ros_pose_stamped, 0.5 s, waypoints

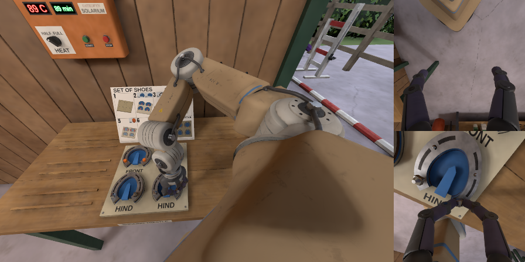R 259 -219 55, 0 0 -100, -40 -92 0, 9, tips 0 -13 145, 0 13 146. L 307 314 96, 0 0 -100, -63 77 0, 126, tips 0 74 147, 0 -73 147. Base. Head -56 44. Camera 64 -67 610, 40 -60 -70, -83 -56 0
right_pose: {position: {x: 0.2592, y: -0.2192, z: 0.0555}, orientation: {x: 0.979, y: -0.205, z: 0.000, w: 0.001}}
right_gripper: {position: 0.0088}
right_thumb: {thumb_x: 0.0000, thumb_y: -0.0127, thumb_z: 0.1454}
right_index: {index_x: 0.0000, index_y: 0.0127, index_z: 0.1461}
left_pose: {position: {x: 0.3066, y: 0.3140, z: 0.0964}, orientation: {x: -0.336, y: 0.942, z: 0.000, w: 0.002}}
left_gripper: {position: 0.1261}
left_thumb: {thumb_x: 0.0000, thumb_y: 0.0741, thumb_z: 0.1465}
left_index: {index_x: 0.0000, index_y: -0.0730, index_z: 0.1468}
base: {forward: 0.0000, left: 0.0000, turn_left: 0.000}
head: {pan: -0.982, tilt: 0.772}

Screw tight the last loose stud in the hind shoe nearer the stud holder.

right_pose: {position: {x: 0.2594, y: -0.2195, z: 0.0553}, orientation: {x: 0.723, y: -0.691, z: 0.002, w: 0.000}}
right_gripper: {position: 0.0000}
right_thumb: {thumb_x: 0.0000, thumb_y: -0.0022, thumb_z: 0.1409}
right_index: {index_x: 0.0000, index_y: -0.0018, index_z: 0.1396}
left_pose: {position: {x: 0.3065, y: 0.3142, z: 0.0965}, orientation: {x: -0.336, y: 0.942, z: 0.001, w: 0.002}}
left_thumb: {thumb_x: 0.0000, thumb_y: 0.0740, thumb_z: 0.1466}
left_index: {index_x: 0.0000, index_y: -0.0726, index_z: 0.1469}
base: {forward: -0.0001, left: -0.0002, turn_left: 0.000}
